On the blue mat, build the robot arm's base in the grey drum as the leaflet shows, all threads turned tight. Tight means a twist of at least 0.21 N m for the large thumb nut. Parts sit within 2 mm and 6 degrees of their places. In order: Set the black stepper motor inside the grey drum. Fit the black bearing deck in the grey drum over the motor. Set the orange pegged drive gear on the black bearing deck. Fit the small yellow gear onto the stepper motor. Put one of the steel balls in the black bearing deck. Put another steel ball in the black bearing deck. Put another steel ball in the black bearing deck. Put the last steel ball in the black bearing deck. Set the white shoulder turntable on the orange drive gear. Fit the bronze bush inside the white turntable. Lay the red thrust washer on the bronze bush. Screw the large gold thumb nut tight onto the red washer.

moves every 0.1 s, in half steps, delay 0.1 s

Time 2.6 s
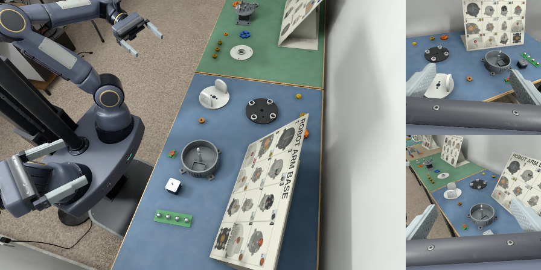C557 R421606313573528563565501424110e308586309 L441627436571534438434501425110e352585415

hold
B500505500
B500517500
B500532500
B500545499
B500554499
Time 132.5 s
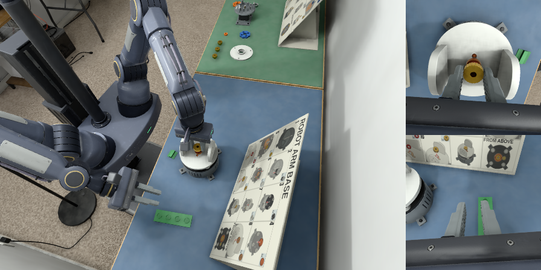C557 R453668310578562492489500401022e350579331 L481674356500600500405500532029e453588425

L498500502500604500500
L498500502500604500500
L496498503500608500500
L496498503500608500500
L496498503500608500500e528518511
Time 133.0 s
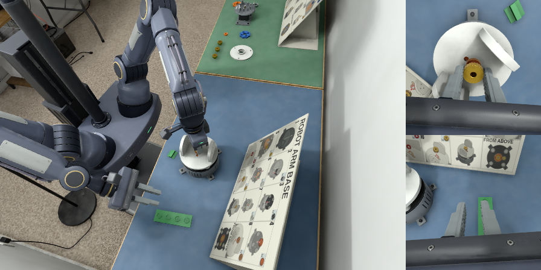C557 R453668310578562492489500401022e350580331 L481674356500600500472500596029e459591428

L496498503500606500500
L497498505500606500500
L497498505500606500500
L497500505500608500500
L497500505500608500500
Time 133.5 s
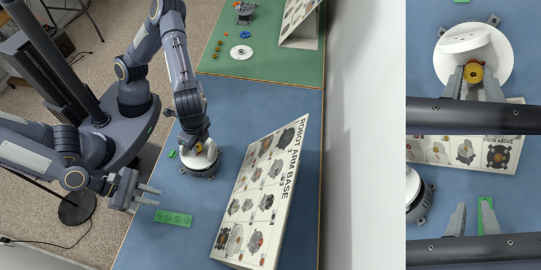C557 R453668310578562492489501401022e350580331 L481674356500600500564500577029e465595430

L497498505502606500500e528522507
L497498505502608500500
L499498504500608500500
L499498504500608500500
L499498504502606500500
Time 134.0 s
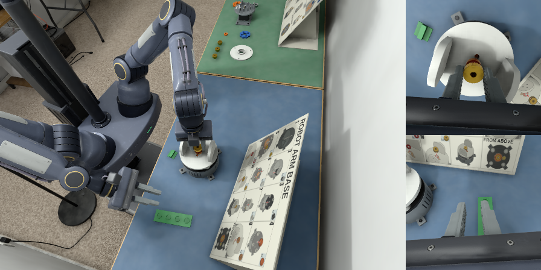C557 R453668310578562492489500401022e350579331 L480674356500600499599500489029e471600433

L499498504502604500500e523526504
L499498504500606500500
L499498504500606500500
L499500504500606498500
L499500504500606500500e521526504
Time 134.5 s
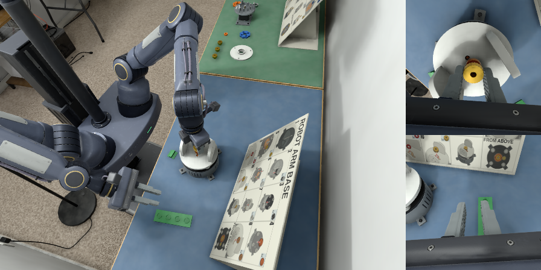C557 R453668310578562492489500401022e350579331 L480674356500600500546500411029e476606434

L499498504500606500500
L499498504500606500500
L499498504500606500500e519528503
L499498504500608500500
L499498504500606500500
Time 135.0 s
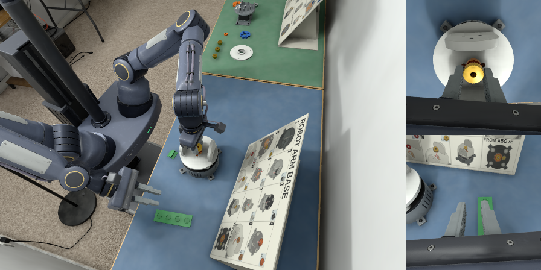C557 R453668310578562492489501401022e350579331 L480674356500600500453500412029e481613435

L498498502500602500510
L498498502500570500508
L498498502500536500500
hold
hold
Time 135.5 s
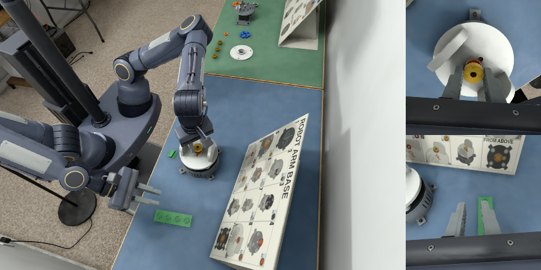C557 R453668310578562492489500401022e350579331 L480674356500600500410500457036e484617434

hold
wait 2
L498500502500454500500e498498500
L498500502500408500500
L498498502500388500500
L498498502500388498500e484474501
